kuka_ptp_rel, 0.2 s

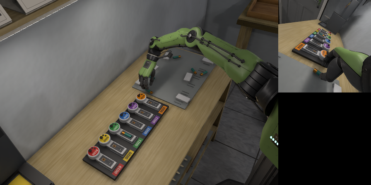R joints -56 86 39 72 66, 232 -671 56, 2 8 -100, 88 47 6, 26, tips 15 27 124, 24 67 126, 7 67 125, -10 40 66. Torso joints 633. Base. Camera 603 194 918, -25 -68 -70, -92 39 -5

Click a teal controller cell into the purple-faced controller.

PTP_REL {A1 -0.31, A2 -1.31, A3 3.77, A4 -6.21, A5 -1.29}
GRIP(25.6)
SET_torso({t1 1.7})
